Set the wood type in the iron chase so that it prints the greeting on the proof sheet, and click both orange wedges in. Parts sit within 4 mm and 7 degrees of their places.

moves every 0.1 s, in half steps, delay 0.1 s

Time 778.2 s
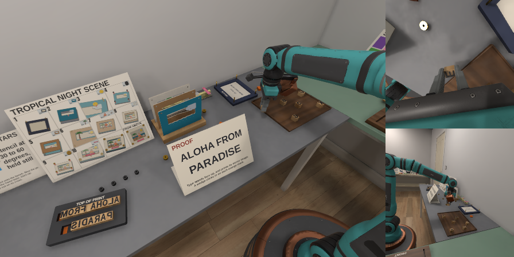C547 R563643407498600496510504599024

R355494432496478500500
R356492431496480500500
R356492432496480500500
R358492431498480498500
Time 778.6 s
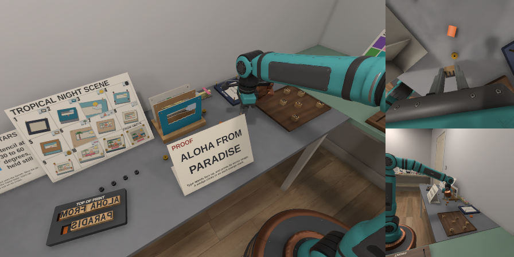C547 R537642395500600494497506600024

R360494431498480498500
R362494430496480498500
R362494431496480497500
R361494431496482497500
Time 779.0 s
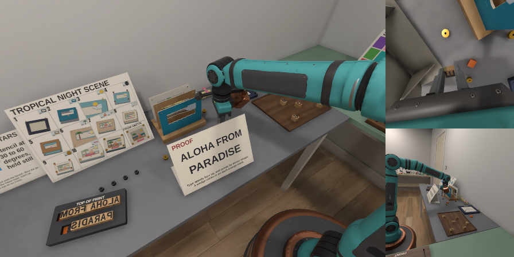C547 R513641383503600493485507599024

R363494430496484497500
R365494428497486497500
R366496426497486497500
R363498424499488498500
